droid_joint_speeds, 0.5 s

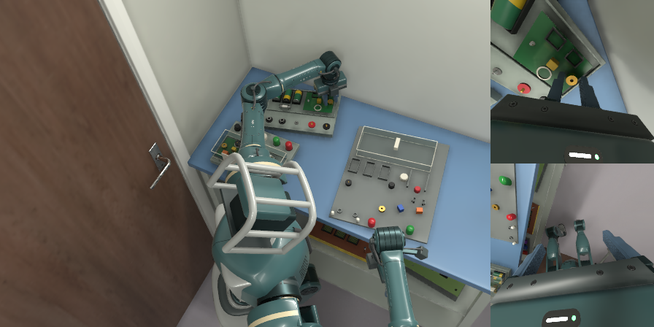R joints 117 38 -87 119 -62 96 -97, 334 -113 1103, 0 0 -100, 0 -100 0, 110. L joints 65 85 -69 68 -91 86 -99, 376 643 907, 0 1 -100, 99 14 0, 29. Torso joints 377. Base. Camera 93 -585 2477, -4 55 -84, 98 -15 -15

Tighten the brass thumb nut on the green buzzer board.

[0.00, 0.00, 0.00, 0.00, 0.00, 0.00, 0.00, 0.00, -0.06, -0.01, 0.07, -0.02, -0.01, 0.02, 1.98, 0.73, 0.000, 0.000, 0.000, 0.000]
